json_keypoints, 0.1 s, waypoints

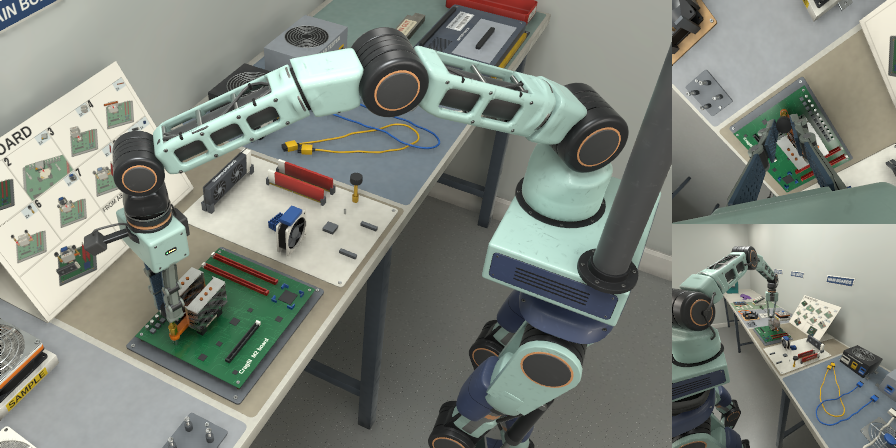R 519 457 121, 0 0 -100, 94 -34 0, 24. Base. Camera -66 1013 1008, 34 -65 -68, -88 -47 2
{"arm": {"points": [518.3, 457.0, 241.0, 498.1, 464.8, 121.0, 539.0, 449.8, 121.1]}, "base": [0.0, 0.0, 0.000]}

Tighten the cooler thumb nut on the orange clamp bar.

{"arm": {"points": [518.2, 456.9, 241.1, 503.3, 462.9, 121.1, 533.5, 451.5, 121.1]}, "base": [0.1, -0.7, -0.001]}
